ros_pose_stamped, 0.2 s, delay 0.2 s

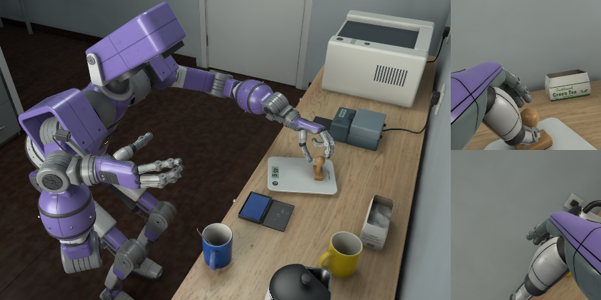R 439 -241 382, 44 90 8, 90 -44 -3, 96, tips 15 -12 123, 21 106 124, 4 106 125, -13 107 122. L 680 248 92, 47 -44 -76, -88 -16 -45, 41, tips 15 -19 124, 23 -75 126, 6 -75 125, -10 -40 66. Camera 864 -806 928, -34 71 -62, 90 43 0
right_pose: {position: {x: 0.4387, y: -0.2414, z: 0.3823}, orientation: {x: -0.582, y: -0.351, z: -0.616, w: 0.398}}
right_gripper: {position: 0.0960}
right_thumb: {thumb_x: 0.0149, thumb_y: -0.0120, thumb_z: 0.1231}
right_index: {index_x: 0.0211, index_y: 0.1056, index_z: 0.1242}
right_middle: {middle_x: 0.0039, middle_y: 0.1063, middle_z: 0.1253}
right_ring: {ring_x: -0.0126, ring_y: 0.1067, ring_z: 0.1216}
left_pose: {position: {x: 0.6801, y: 0.2482, z: 0.0921}, orientation: {x: -0.679, y: 0.649, z: -0.343, w: 0.005}}
left_gripper: {position: 0.0413}
left_thumb: {thumb_x: 0.0150, thumb_y: -0.0188, thumb_z: 0.1245}
left_index: {index_x: 0.0234, index_y: -0.0747, index_z: 0.1256}
left_middle: {middle_x: 0.0060, middle_y: -0.0754, middle_z: 0.1251}
left_ring: {ring_x: -0.0098, ring_y: -0.0398, ring_z: 0.0656}

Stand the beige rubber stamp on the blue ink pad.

right_pose: {position: {x: 0.4385, y: -0.2416, z: 0.3824}, orientation: {x: -0.582, y: -0.351, z: -0.616, w: 0.398}}
left_pose: {position: {x: 0.6873, y: 0.2410, z: 0.0790}, orientation: {x: -0.679, y: 0.649, z: -0.343, w: 0.006}}
left_gripper: {position: 0.0287}
left_thumb: {thumb_x: 0.0146, thumb_y: -0.0230, thumb_z: 0.1240}
left_index: {index_x: 0.0235, index_y: -0.0729, index_z: 0.1251}
left_middle: {middle_x: 0.0060, middle_y: -0.0728, middle_z: 0.1256}
left_ring: {ring_x: -0.0098, ring_y: -0.0398, ring_z: 0.0666}
